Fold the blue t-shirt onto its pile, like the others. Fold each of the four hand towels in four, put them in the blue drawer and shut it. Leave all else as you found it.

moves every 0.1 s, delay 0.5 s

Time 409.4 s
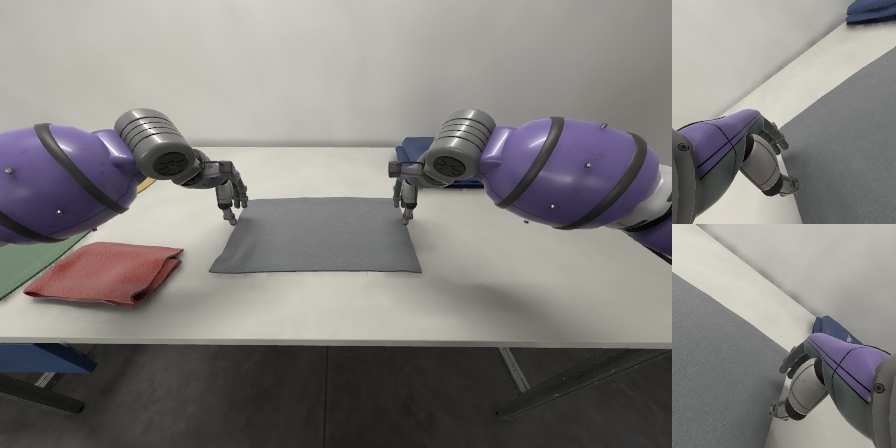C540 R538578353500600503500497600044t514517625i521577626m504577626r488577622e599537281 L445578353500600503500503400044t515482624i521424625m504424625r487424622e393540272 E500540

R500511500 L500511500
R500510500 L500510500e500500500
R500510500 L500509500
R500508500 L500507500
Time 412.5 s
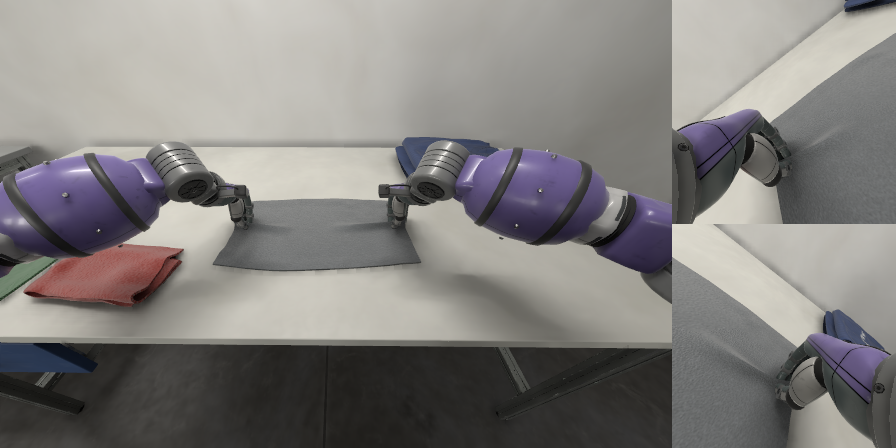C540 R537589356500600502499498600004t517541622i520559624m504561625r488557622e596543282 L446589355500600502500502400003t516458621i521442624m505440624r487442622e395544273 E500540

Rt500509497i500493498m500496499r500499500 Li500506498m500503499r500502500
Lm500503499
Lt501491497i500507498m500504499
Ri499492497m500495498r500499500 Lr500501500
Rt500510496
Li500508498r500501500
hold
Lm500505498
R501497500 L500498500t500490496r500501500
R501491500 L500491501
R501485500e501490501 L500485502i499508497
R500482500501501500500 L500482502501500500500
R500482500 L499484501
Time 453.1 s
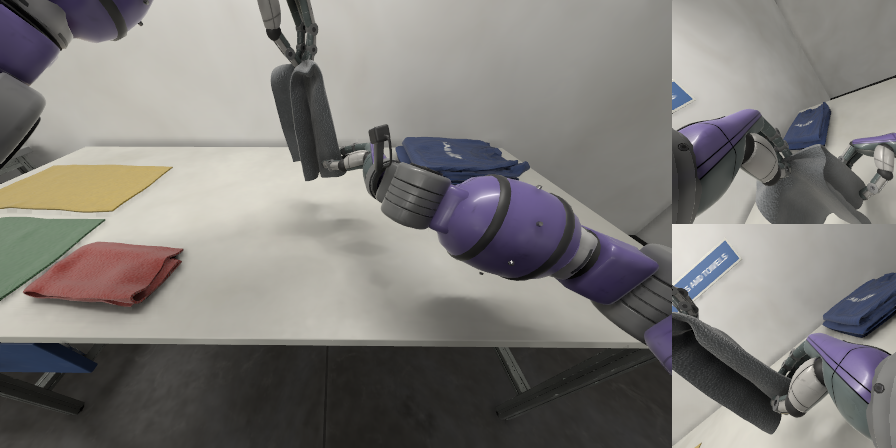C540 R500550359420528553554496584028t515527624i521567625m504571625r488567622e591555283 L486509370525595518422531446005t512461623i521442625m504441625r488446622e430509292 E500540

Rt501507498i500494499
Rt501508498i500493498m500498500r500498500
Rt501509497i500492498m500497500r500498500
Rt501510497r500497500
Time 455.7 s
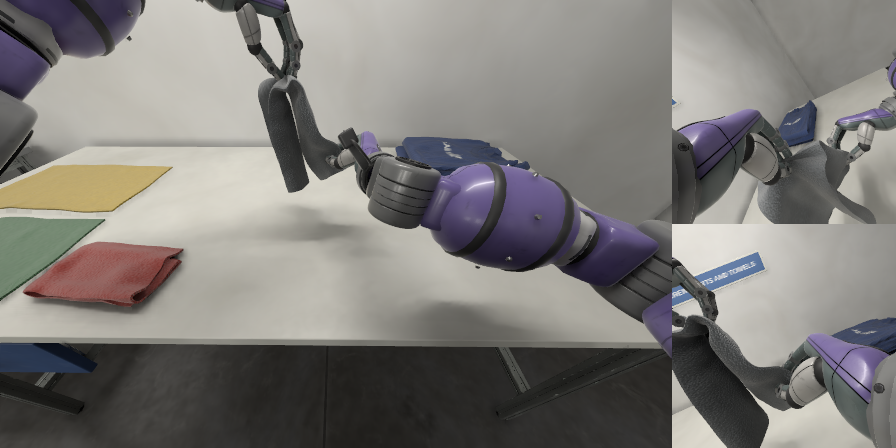C540 R499548357435547560552470580003t517542622i521560625m504561624r487556621e588548287 L477514366523596515413527458004t513461623i521442625m504441625r488446622e426512292 E500540

R497498496504501487500e494489505 L489507496500506502500
R496497495504501487500m500496498 L489508496500506502500
R495497495504502488500 L489508496500506502500
R494497495504502488500 L489508496500506502500
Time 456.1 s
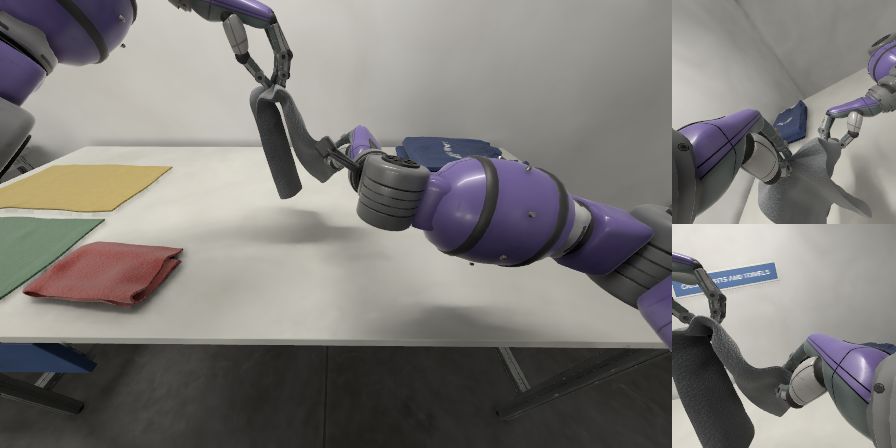C540 R498547355444553564547458577003t517541622i520559625m505560625r487556622e585545289 L473517365521597513410524465004t514461623i521442625m504441625r488447622e425513292 E500540

R494497495504501487500 L489508496500506502500
R495497495504501487500 L490508496501506502500
R494498495504502487500e490489505 L490508496501506502500
R494497495504502488500e489488505 L490508496500506502500
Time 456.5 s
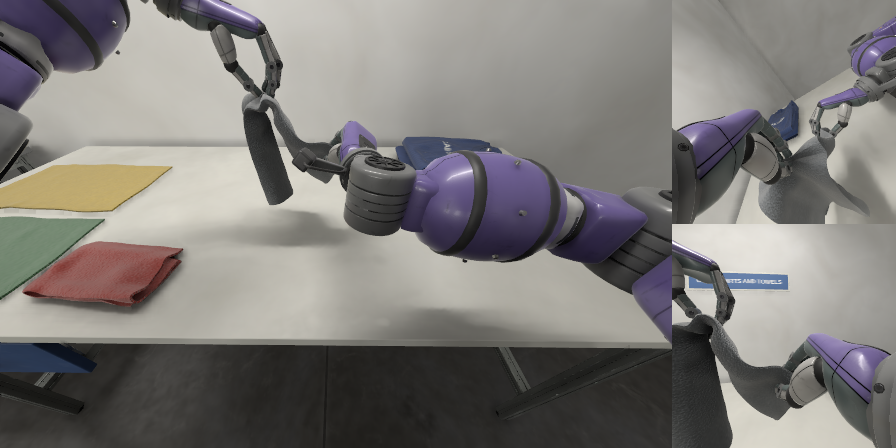C540 R497546353458559569539443573003t517542622i520560625m505560625r487556622e581540292 L467521363519597511406522474004t514461623i521442625m504441625r488447622e423514292 E500540

R494498495504502488500e489489505 L489508496500506502500
R495498495503501487500 L489509496500506502500
R495497495504501487500 L489508497500506502500
R494497494504502487500 L489508496500506502500
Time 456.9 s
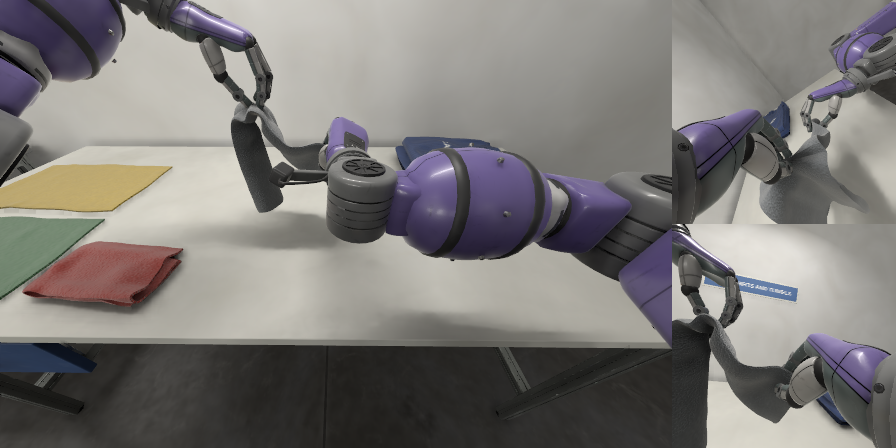C540 R496545351471562573528432568003t517542622i520560625m504560624r487555622e577537294 L463524361518598510403519482004t515461623i521442625m504441625r488447622e422515291 E500540

R494498495504502488500 L490508496501506502500
R494498495504501488500 L490508496501506502500
R496499496503501488500e490490502 L491508497500505502500
R503503497501501493500e498493500 L499509498500503502500
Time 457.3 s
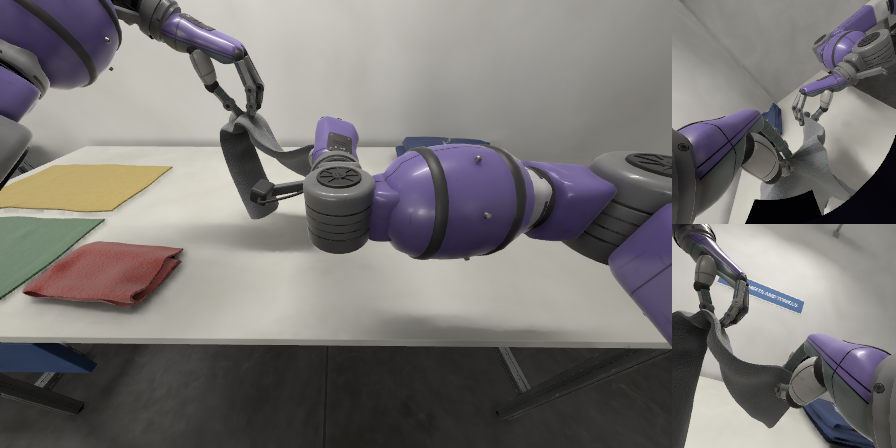C540 R494543350485562577516425564003t517542622i520560625m504560624r487555622e572532296 L458528359516598509402517491004t515461623i521442625m504441625r488447622e422516292 E500540

R510507498499501498500 L509511499500501503500
R514509499498500500500 L514513500500500503500e495508498
R514509500498500500500 L515513500500500502500
R514510500497500500500 L514512500500500502500
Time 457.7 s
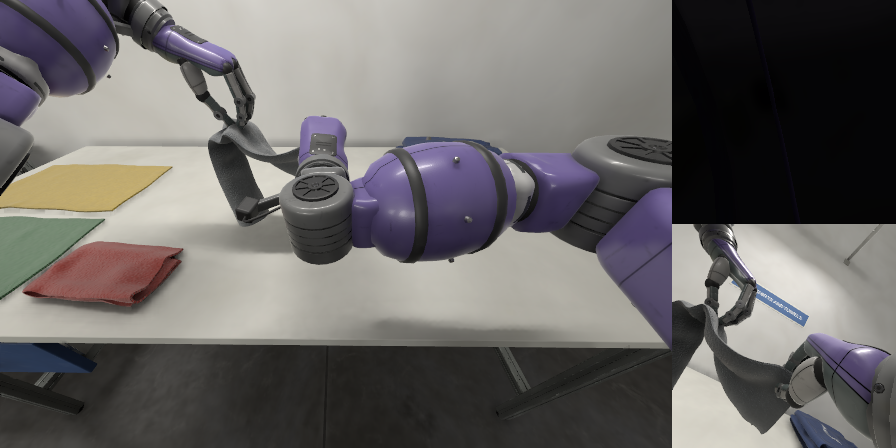C540 R492543347497558581503419558003t517542622i520560625m504560624r487555622e567529297 L454531358514599509401514500004t516461623i521442625m504442625r488447622e422517291 E500540

R513510499497500500500 L514512500500500502500
R514510500498500500500 L515513500500500502500
R515511500498500500500 L515514500500500502500
R516511499498500500500e515502494 L516514500500500502500
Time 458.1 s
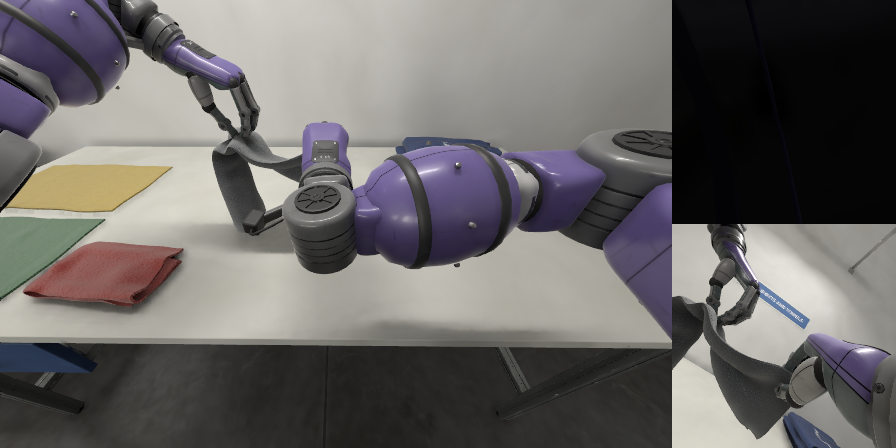C540 R496546347500559580500420559003t518542622i520560625m504560624r487555622e572530296 L457537358510599508401510501004t516461623i521442625m504442625r488447622e420520291 E500540

R516511500498500500500e514500494 L516515500500500502500
R516511500498500500500 L515514500500500502500
R515511500498500500500 L515514500500500502500
R515512499498500500500 L515514500500500502500
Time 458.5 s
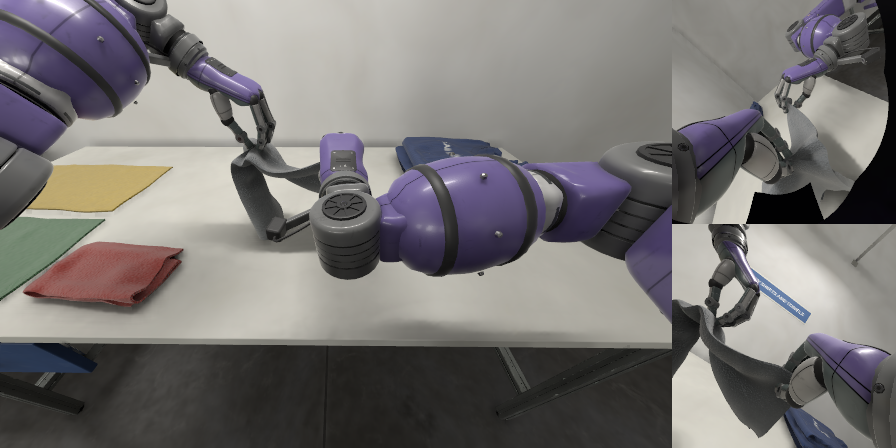C540 R501549347501562579500421562003t518542622i520560625m504560624r487555622e576532294 L462541358508599508400508501004t516461623i521442625m504442625r488447622e420523292 E500540

R516512499498500500500 L515515499500499502500
R516511500498500500500 L516515500501499502500e502504501
R516511500498500500500 L516515500500500503500
R515512500498500500500 L515514500
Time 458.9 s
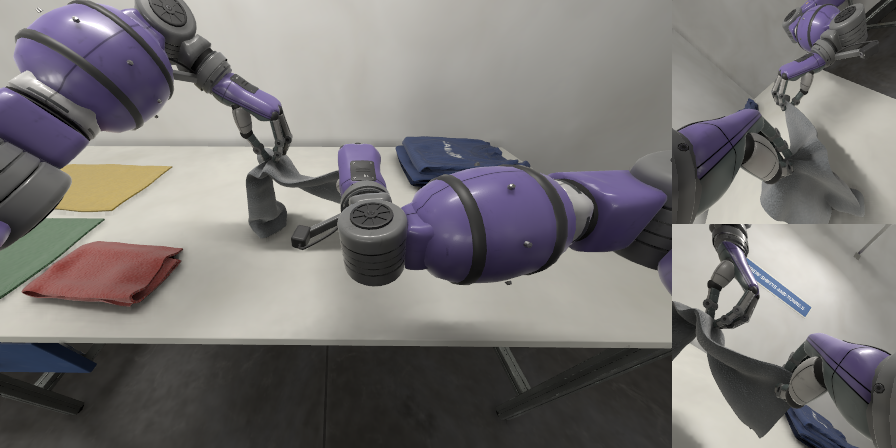C540 R508554346500564577500423564003t518542622i520560625m504560624r487555622e583532291 L469547357505600508400504501004t516461623i521442625m504442625r488447622e421526293 E500540

R515512500498500500500 L515514500
R515511500497500500500e513500491 L514513500
R516511499497500500500r500499500e514499490 L515514500
R516510500497500500500e513500490 L515514500
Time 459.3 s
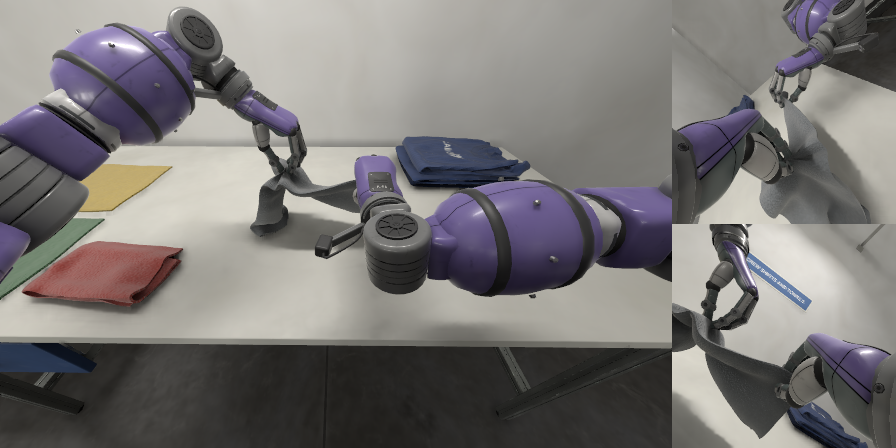C540 R514559346500566575501425566003t518542622i520560625m504560624r487555622e589535288 L475554357501600509400501500004t516461623i521442625m504442625r488447622e423529294 E500540

R516511500497500500500e513503489 L515514500
R515511500497500500500e511502490 L515514500
R515512499497500500500e513501489 L516514500
R516512500497500500500e512501489 L515514500
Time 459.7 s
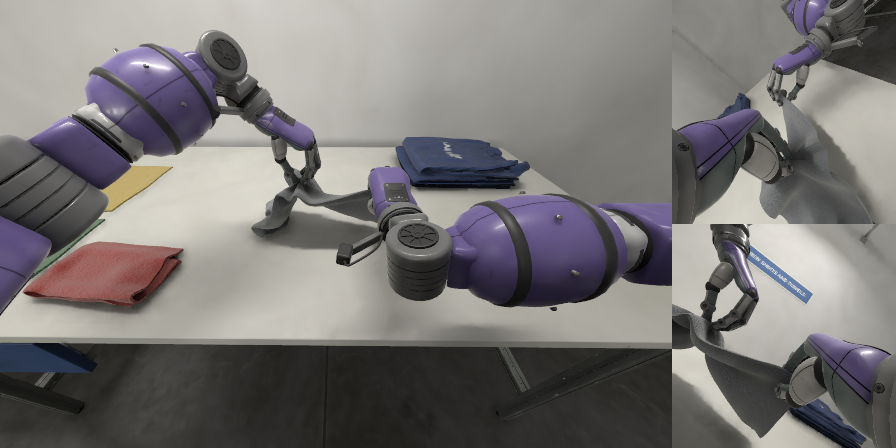C540 R522565346500569572501428569003t517542622i520560625m504559624r487555622e596536283 L482561357500600508400500501004t516461623i521442625m504442625r488447622e426532295 E500540

R516511500497500500500 L515514500
R516510500498500500500 L516513500
R516509500498500500500 L516512500
R516509500497500500500 L516512499
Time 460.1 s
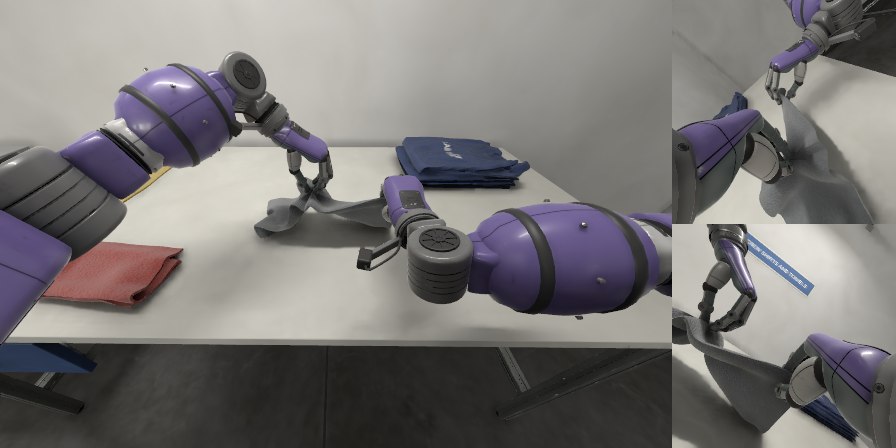C540 R528569346500572569500431572003t517542622i520560625m504559624r487555622e600537280 L488566358500600508400500501004t516461623i521442625m504442625r488447622e429534296 E500540

R516509500 L515512499
R517509500498500500500 L516512500
R515508500498500500500e509498489 L515510500
R509505500498500500500e505497494 L509506500
